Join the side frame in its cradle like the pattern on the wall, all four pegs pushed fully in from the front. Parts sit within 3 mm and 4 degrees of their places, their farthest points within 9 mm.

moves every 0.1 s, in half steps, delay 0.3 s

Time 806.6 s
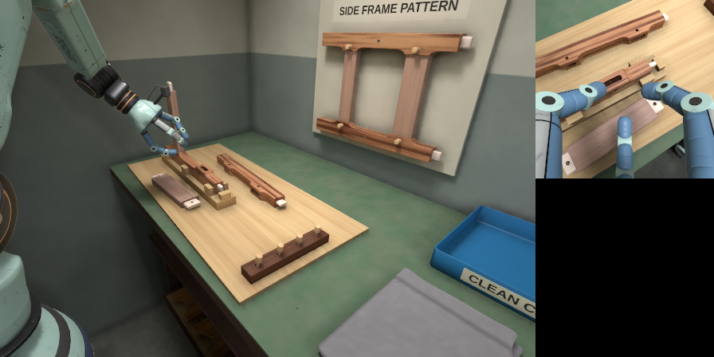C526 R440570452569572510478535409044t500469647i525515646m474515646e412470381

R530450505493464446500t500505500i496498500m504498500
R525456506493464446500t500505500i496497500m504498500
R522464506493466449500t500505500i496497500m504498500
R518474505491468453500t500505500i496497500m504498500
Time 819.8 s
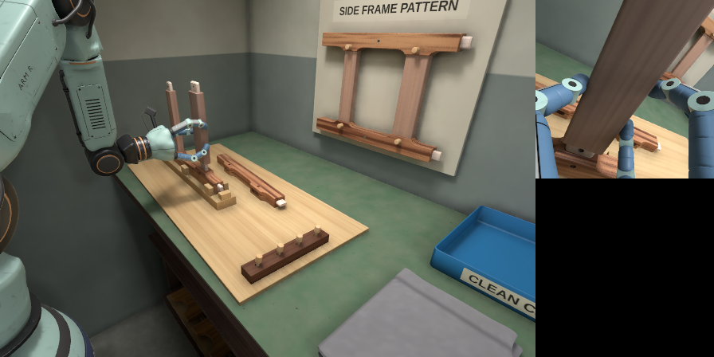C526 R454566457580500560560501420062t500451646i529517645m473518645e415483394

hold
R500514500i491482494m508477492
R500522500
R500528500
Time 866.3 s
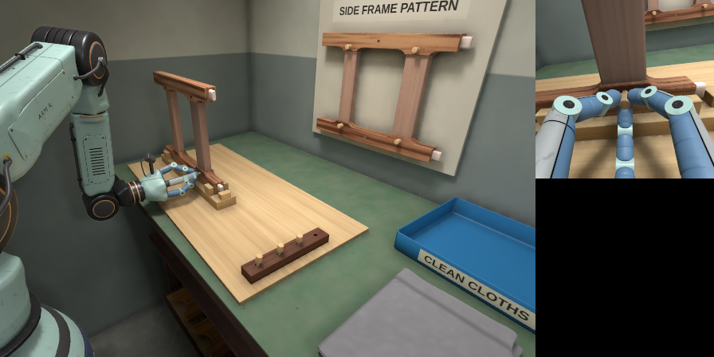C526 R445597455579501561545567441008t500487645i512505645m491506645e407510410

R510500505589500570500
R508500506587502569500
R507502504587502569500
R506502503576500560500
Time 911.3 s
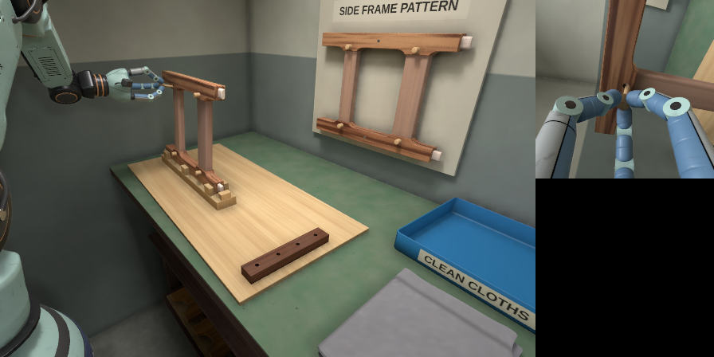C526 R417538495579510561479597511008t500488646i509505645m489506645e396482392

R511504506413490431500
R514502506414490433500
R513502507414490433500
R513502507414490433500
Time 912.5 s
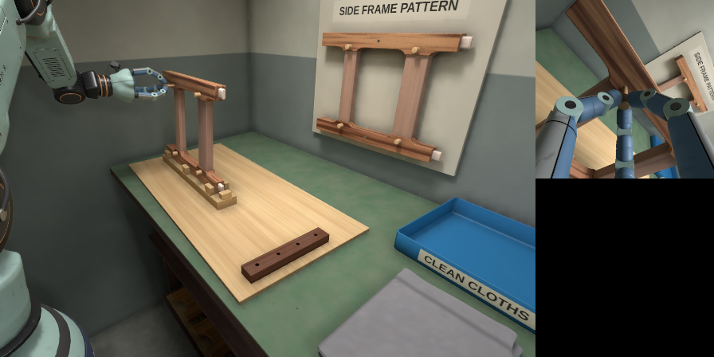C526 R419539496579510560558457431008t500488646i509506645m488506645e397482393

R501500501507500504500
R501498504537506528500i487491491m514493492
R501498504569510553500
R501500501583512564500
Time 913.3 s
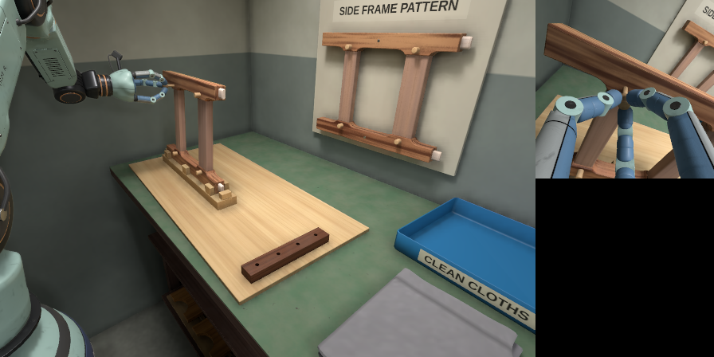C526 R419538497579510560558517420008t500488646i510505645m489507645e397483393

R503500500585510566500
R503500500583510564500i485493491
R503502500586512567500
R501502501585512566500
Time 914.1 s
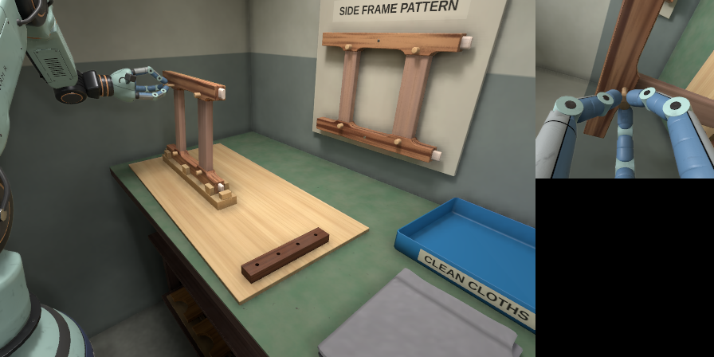C526 R419538497579510560483598506008t500488646i510505645m489507645e397483393

R501502501585512566500
R501502501585512566500
R503500503585510566500
R503500503586510567500
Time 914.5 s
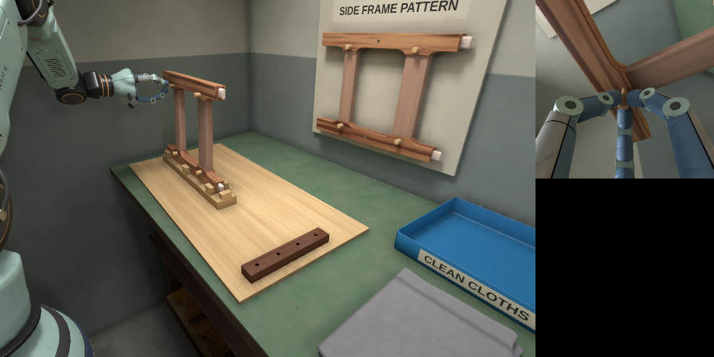C526 R420539497579510560444549567008t500488646i510505645m489507645e397483393

R501500501586510567500
R501500501583510564500
R501500501586510567500
R503500503583510564500
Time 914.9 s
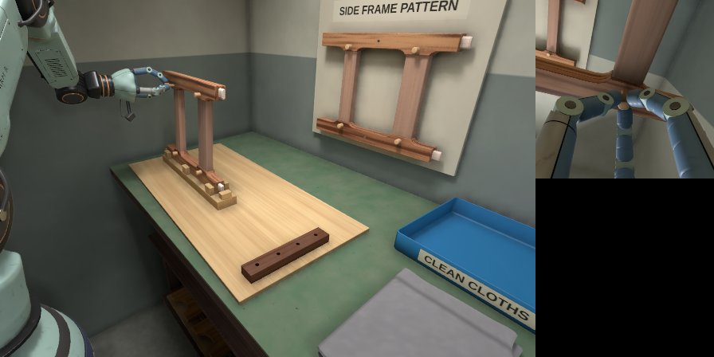C526 R420539497580510560445470578008t500488646i510505646m489507645e397483393

R503500503585510566500
R501500501585510566500
R501500501585510566500
R501500501583510564500
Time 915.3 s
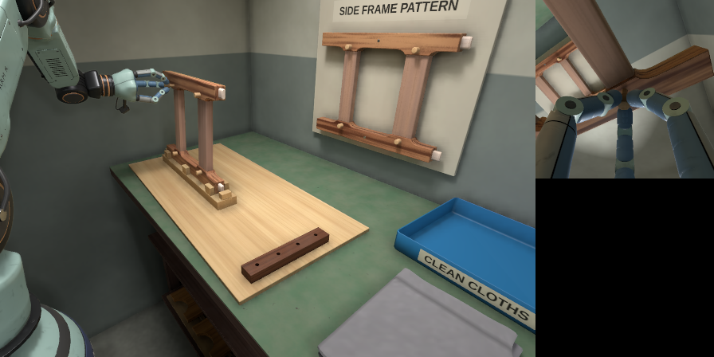C526 R420539497580510560481410540008t500488646i510505646m489507645e397483393

R503500503575510556500
R503500503515502510500
R501500501449494460500
R501500501420490438500
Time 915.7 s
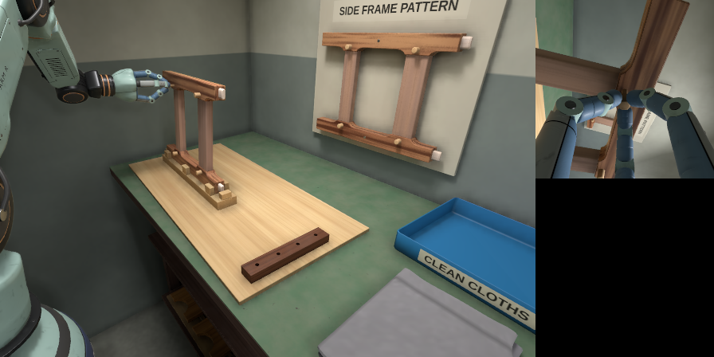C526 R420539498579511560529407478008t500488646i510506646m489507645e397483393

R501500501415488434500
R503500503415488434500i487491491m515494492
R503500503415490434500
R501502501414490433500i488490491m516495492
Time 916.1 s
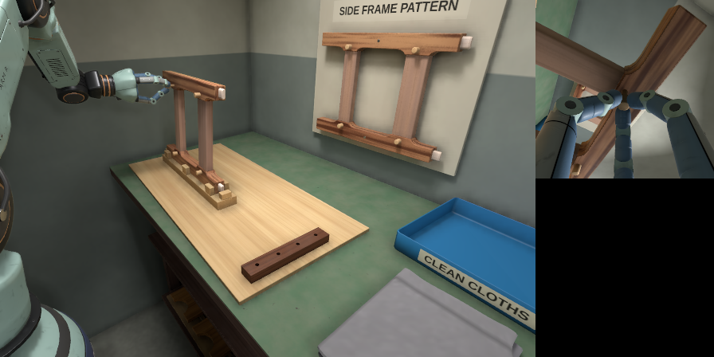C526 R420539498580510560509401505009t500488646i508507645m487505646e397483393

R501500501417490436500
R501500501415490434500
R501500501414490435500
R503500503414490435500t499511494i488489491m516496492
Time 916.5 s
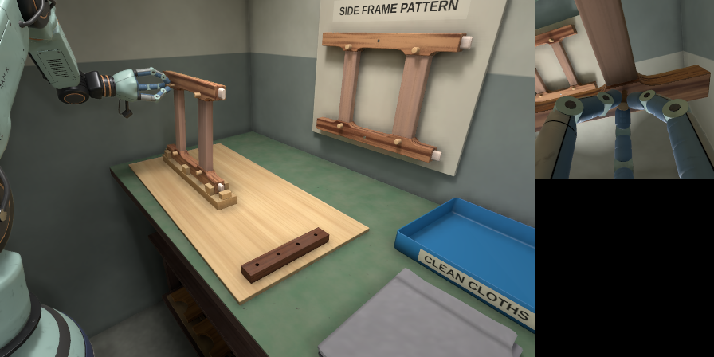C526 R420539498580510560457439567008t500488646i507507645m487505646e397483394

R503500503415488434500
R501500501415488434500
R503500500415490434500
R501502501415490434500
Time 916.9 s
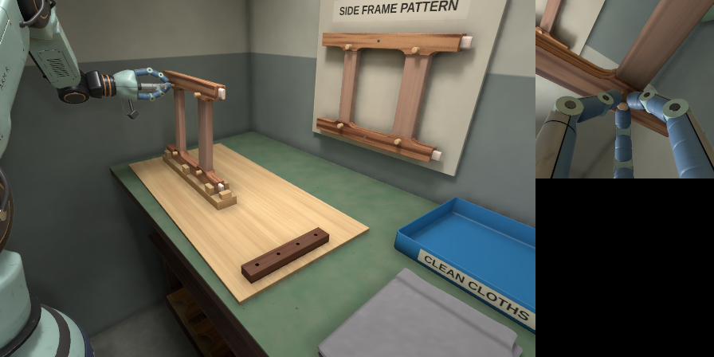C526 R421539498580510560440516578008t500488646i508507645m487505646e397483394

R501502501414490433500
R501500501415490434500
R503500503415490437500t499511495i488488491m517496492
R503500503414490435500t499511495
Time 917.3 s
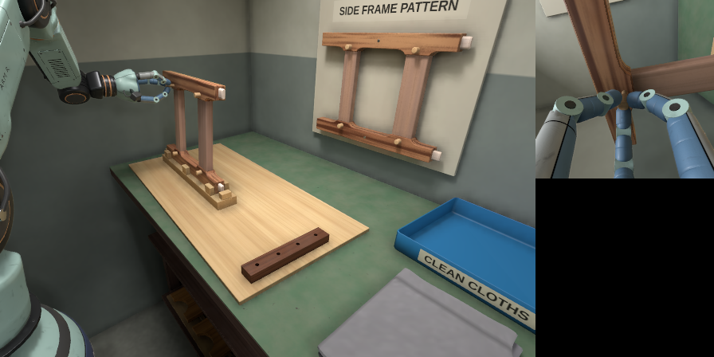C526 R421539498579510560460583540008t500488646i508507645m488506646e397483394

R503500500415490434500t499511495
R503500500414488433500t499512494m516496492
R501500501415488434500
R501500501415490434500t499512494i486490490m514494493
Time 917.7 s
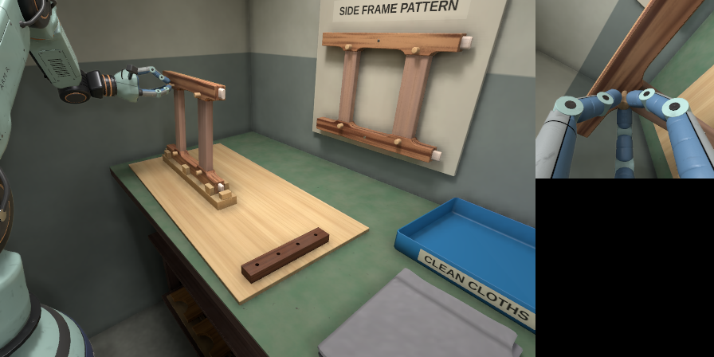C526 R421539498580510560505597476008t500487646i509505645m489507646e398483394

R503500503417490436500
R503500503414490433500
R501500501414490433500
R501500501414490435500
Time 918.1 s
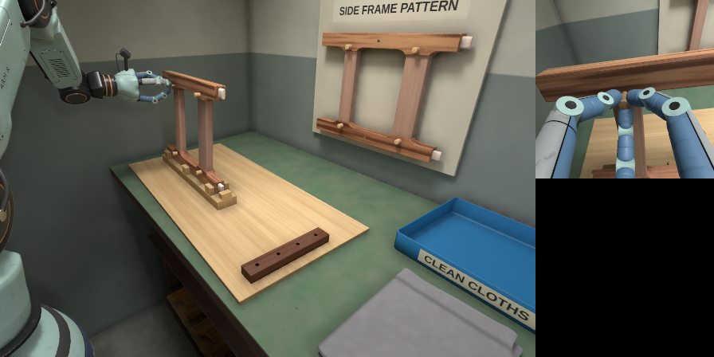C526 R421539498579510560548551429008t500488646i510505646m489507646e398483394

R501500501420490438500
R501500501453494462500
R501500501483498485500
Rt499512494i485491490m513493493
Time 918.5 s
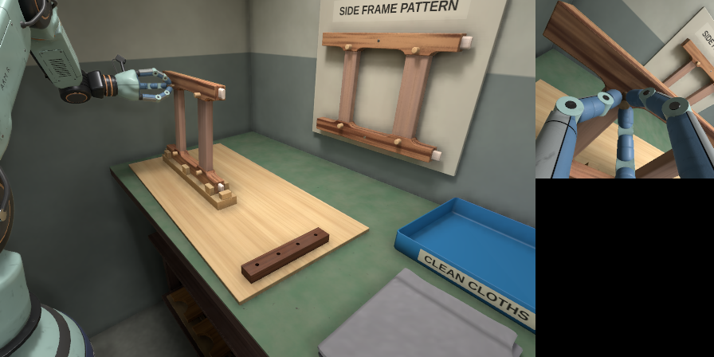C526 R421539499579510560560473425008t500488646i510505646m489507646e398484394

hold
R501500501506500506500
R503500500536504529500
R503500500569508553500
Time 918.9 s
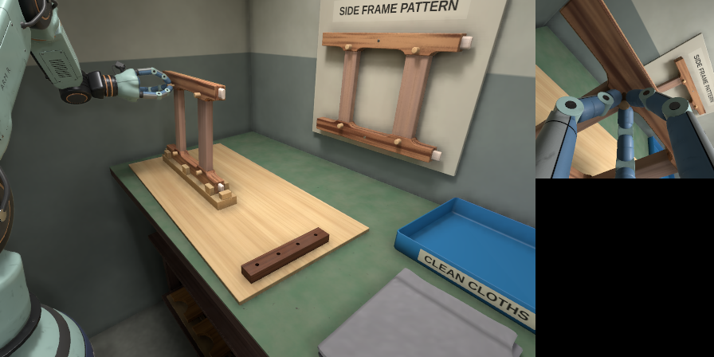C526 R421539499580510560557455431008t500488646i510505646m489507646e398484394

R501500501582510563500
R503500503583510564500
R504500502585510566500t499511494i484492489m512492492
R504500502586512567500
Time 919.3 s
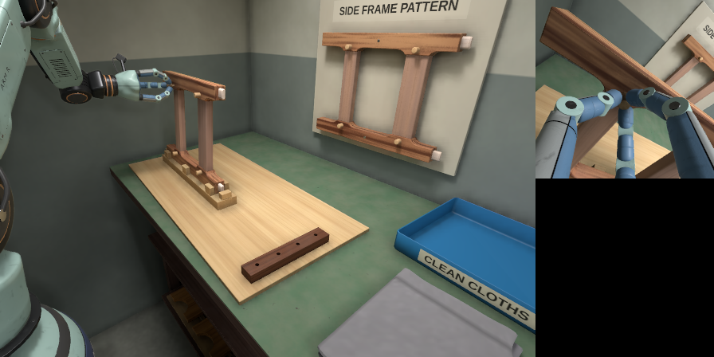C526 R422539499579510560561488422008t500488646i510505646m489507646e398483394

R503500503583512564500
R503502503586512565500
R504502502586510565500
R503500500585510566500
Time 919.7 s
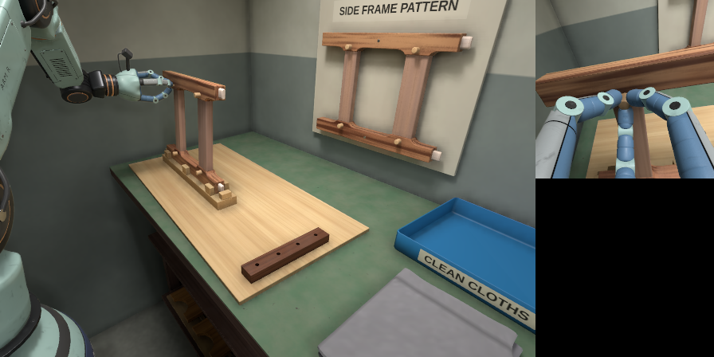C526 R422539499579510560537571439008t500488646i510505645m489507645e398483394

R503500500585510566500
R503502503586512567500t499511494i483493489m512491493
R503502503585512566500
R503500503585510566500
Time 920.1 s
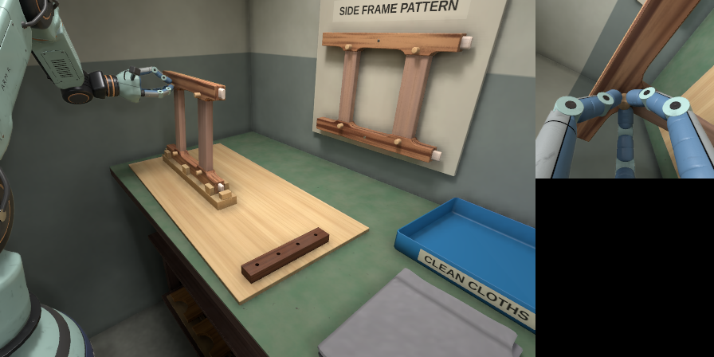C526 R422539499579510560490599497008t500488646i510505645m489507645e398484394

R503502503585510566500
R504502502585510566500
R503500503585510566500
R503500503585510566500
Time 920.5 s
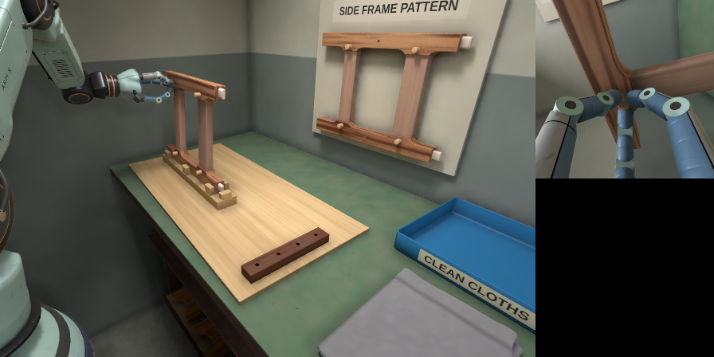C526 R423539499579510560449565557008t500488645i510505645m489507645e398484394

R503500503585510566500
R503500503585510566500
R503500503583510564500
R503500503585510566500
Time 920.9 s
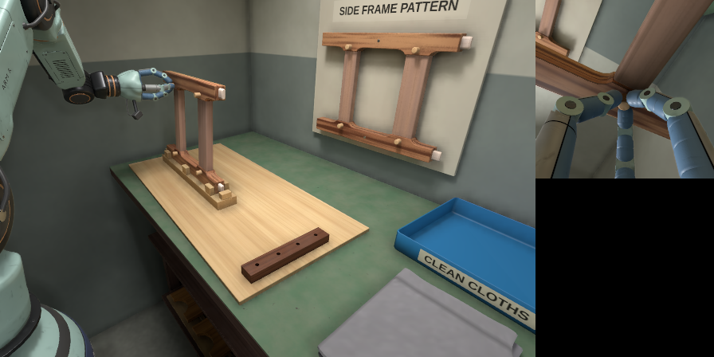C526 R423539500579510560441489580008t500488645i510505645m489507645e398484394

R503500503583510564500
R503500503585510566500
R503500503585510566500
R506500503585510566500
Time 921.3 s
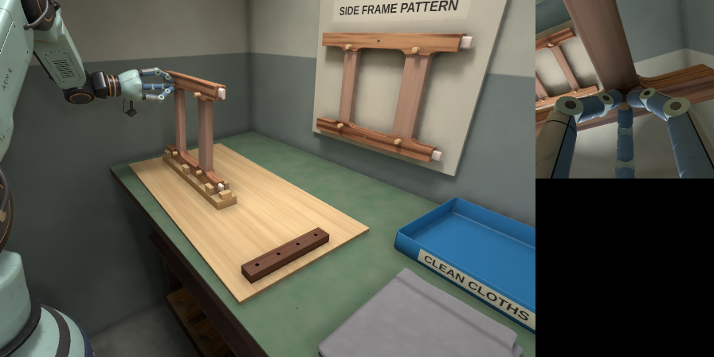C526 R423539500580510560470421553008t500488645i510505645m489507645e398484395

R506500503585510566500
R506500503573508557500
R504502504512500510500
R503502503450494462500
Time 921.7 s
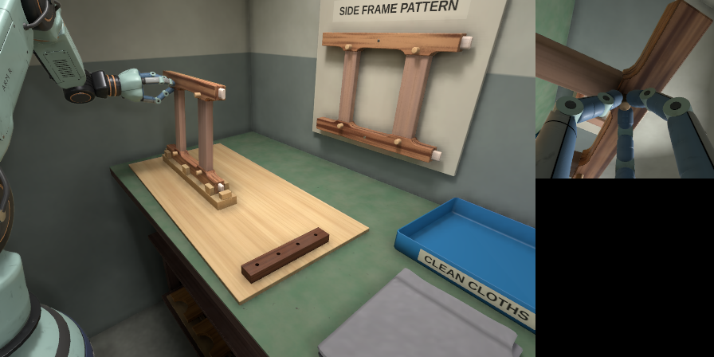C526 R423539500580510560512401501008t500488645i510505645m489507645e398484395

R504502502421490437500
R506502503421490437500
R506500503449494460500
Rt499510495i487490491m515495493
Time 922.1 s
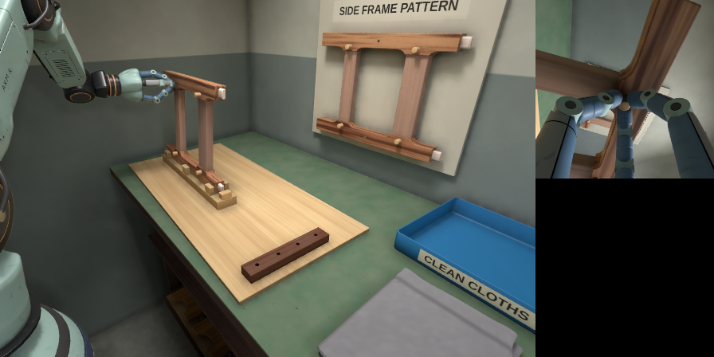C526 R423539500580510560515401497008t500488645i508507645m488506645e398484395

hold
Rt499511495i488489491m516496493
R504500502492498494500t499511495
R507500502461494471500t499511495
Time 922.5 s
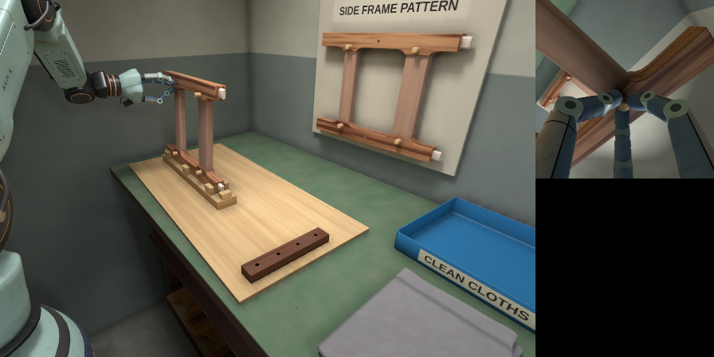C526 R423539500580510560492404526008t500488645i507508644m487504646e398485395

R507500502431492447500t499511494i488489491m516496492
R506500503417490436500t499511494m517496492
R507500504413488431500t498511495i488488491
R508500503414488433500t498511495m516497493
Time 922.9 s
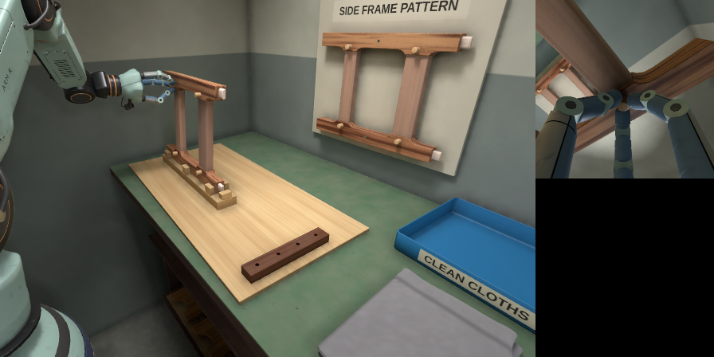C526 R423539500579510560479412543008t500488646i507507645m487505646e399484395

R507500504414490433500t498511495
R507500504411490433500t498511495i488488491m517497492
R507500504420490438500t498511494
R507500504449492460500t498511494m517497492
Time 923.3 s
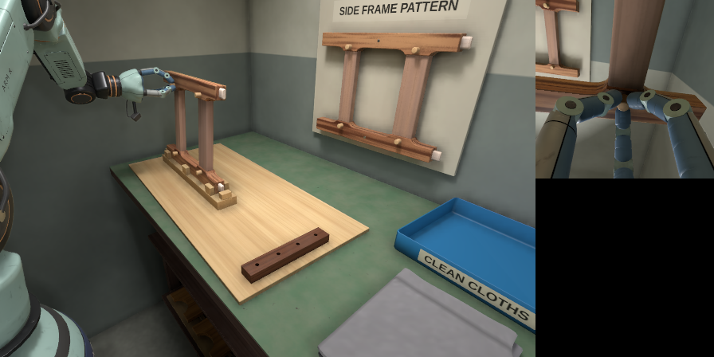C526 R424539500579510560447464577008t500488646i508507645m487505646e399485395

Rt498511494
R506500506t498511495i488487491
Rt498511495
R504500504499500499500t498511494
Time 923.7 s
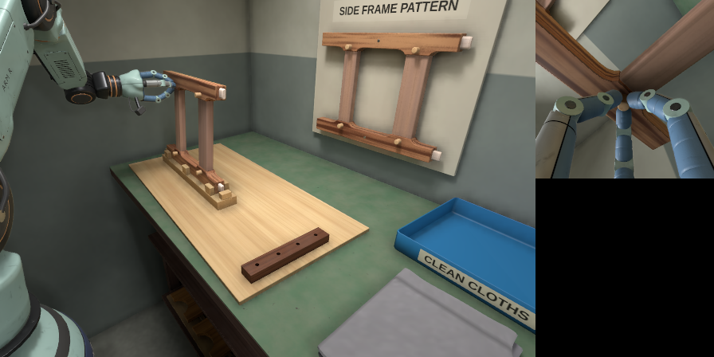C526 R424539500579510560440531574008t500488645i508507645m488506645e399484395

R500502500500500497500t498511494i487488490
R492502494503500494500t498511494
R486502491503500492500t498511495
R483504488503500492500t498511495
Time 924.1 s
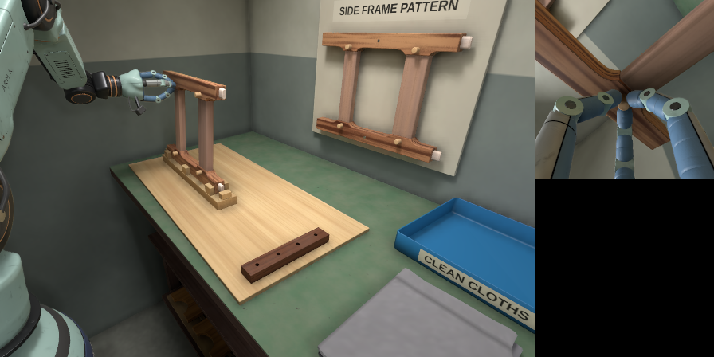C526 R424539500579510560440532574008t500488646i509506645m489506645e399484395

R482504487503500494500t498511494
R483504488503500494500t498509495i488491492m512496494
R489502491t499508496i490493493m508497496
R490504493503500497500t499507496m508496496
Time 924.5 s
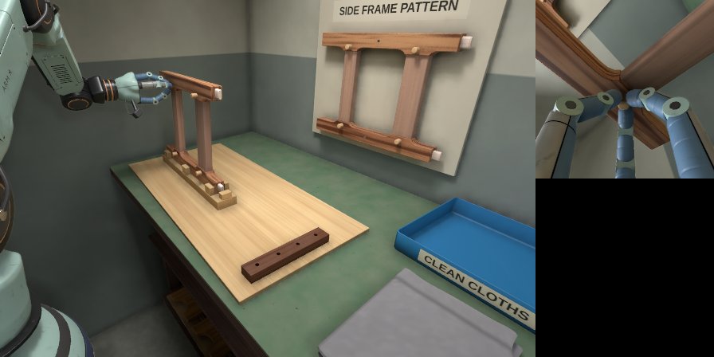C526 R421540498580504560442533575008t500488646i510505645m490508645e397485395

R494506494t499508496
R497510497t499508496i488493492m509495495
R500514500t499510496i487493492m511494495
R500516500t499511495i486492491m513493493
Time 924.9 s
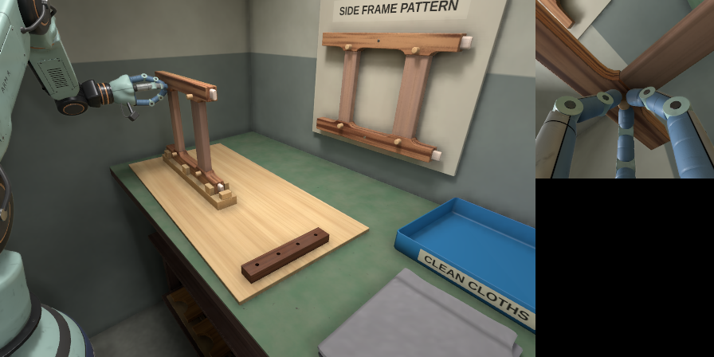C526 R418540496580500560443532575009t500487646i510504645m490508645e395486395

R500516500t499512494i486492491m514493492
R500512500497500500500t499512493i488493492m516493491
R501508501t499512494i490494493
R501502501t498512494m517494492
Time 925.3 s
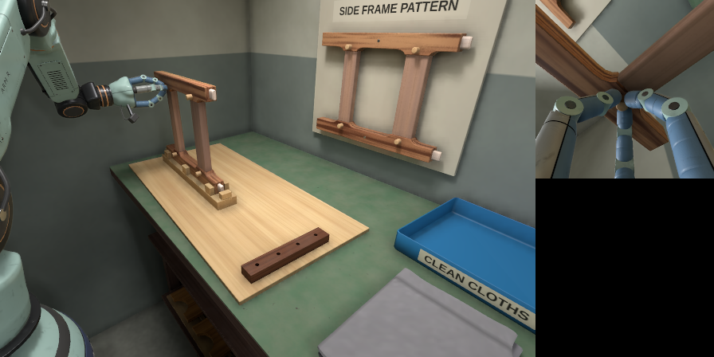C526 R418541496580499560443532576008t500487646i507504644m487507646e395487396

R500500500t498512494
R499498501t498512494m517493491
R499498501t498512494i489494493m516492491
Rt498512494m516491491
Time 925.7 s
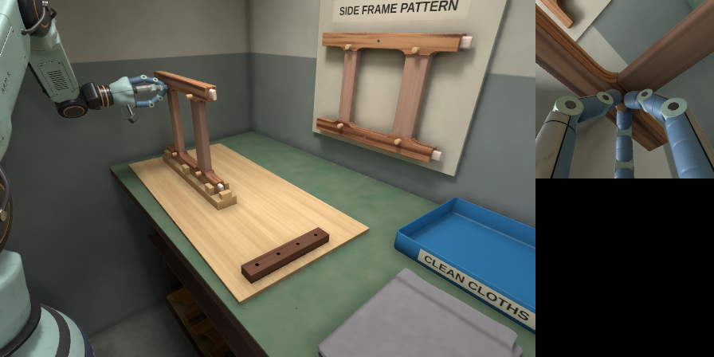C526 R418541496580499560443533575008t500487646i507504644m487507646e395487396

R500500500t498511494
Rt498511494
Rt499509496i491495495m512493494
Rt500503499i497498498m504497498
R499500499t500499500i501501500m499500500
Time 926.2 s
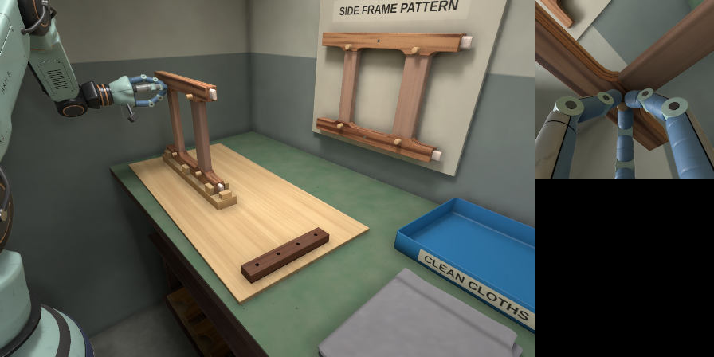C526 R418541496580500560443533575008t500488646i508504645m488508646e395486396

Rt500497500i503502500m497502500
R497500497t500495500i504502500m496503500
Rt500483500i516509501m486508500
R497500497t500485500i515509501m488506500
R488500490m492504500
R476500481i506504501m497501500
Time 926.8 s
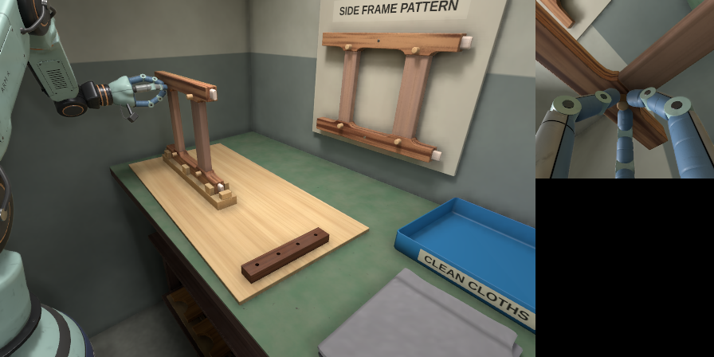C526 R418541496580500560443533575015t500484646i511506645m485510646e395486396

R463496472
R453494465
R447490459
R447486459
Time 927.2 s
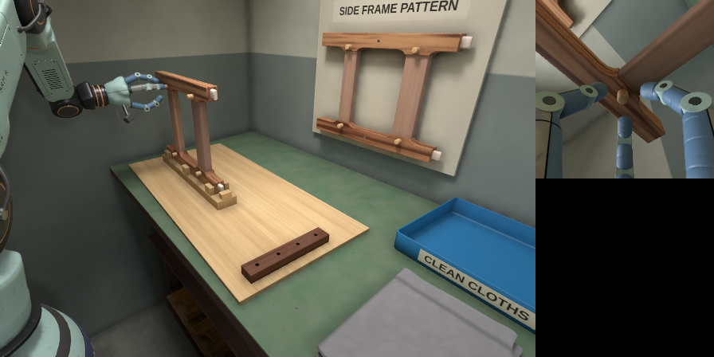C526 R416541494580500560443533575043t500470646i525514646m474515646e394485395

R457486466
R470490477
R483494488
hold
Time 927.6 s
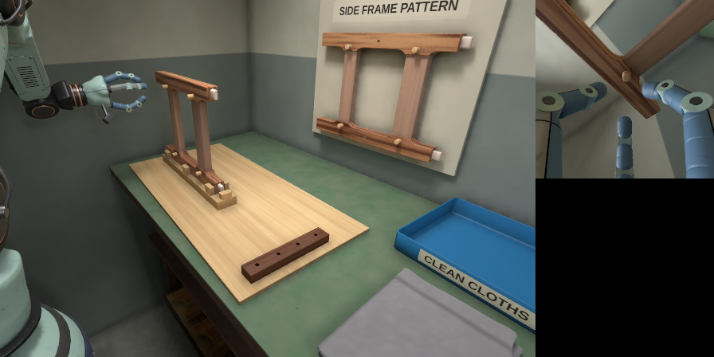C526 R404538485580500561443533575045t500470646i526515647m474515646e389482391

R500500500
hold
hold
hold
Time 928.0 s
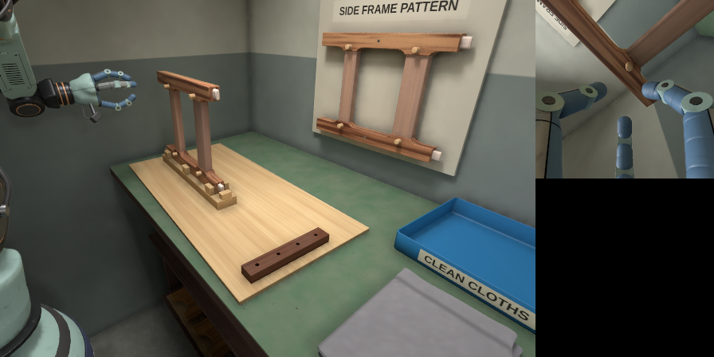C526 R399537482580500560443533575045t500470646i526515647m474515646e387481389

hold
hold
hold
hold
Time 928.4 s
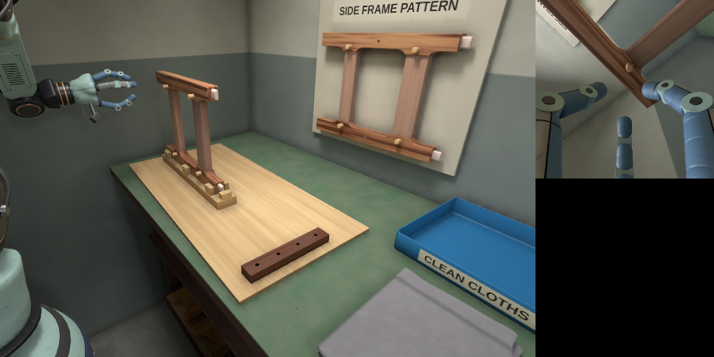C526 R400537482580500560443533575045t500470646i526515647m474515646e387481389

R506496500489500500500t500495500i505503500m495503500
R514492500476498498500t500483500i515509500m485509500
R521488502465494498500t500479500i518511500m482510500
R527486502455492499500m486508500
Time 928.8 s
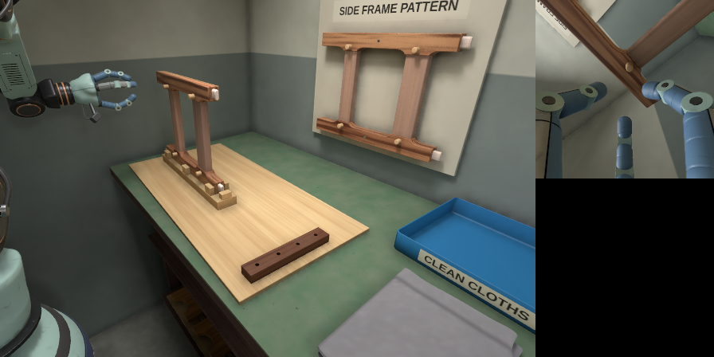C526 R400537482580500560443533575045t500470646i526515647m474515646e387481389

R533482499448490497500
R538480497442488497500
R541480494441486496500
R544482491441482496500
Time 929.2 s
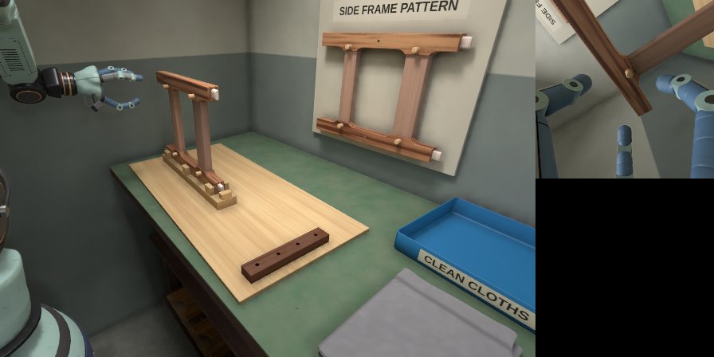C526 R404535482578514561441551563082t500450646i542525647m458524647e392475384

R546482490442478494500
R548482487444476496500
R553484486444474496500
R554488484446472493500
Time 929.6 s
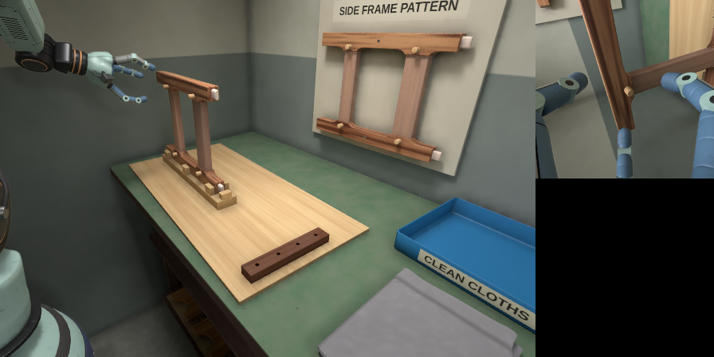C526 R411532481573536558439572533088t500448646i545526647m456526647e401466376

R550492486452472493500
R546498487459474492500
R542510498472482494500
R538522514484492498500
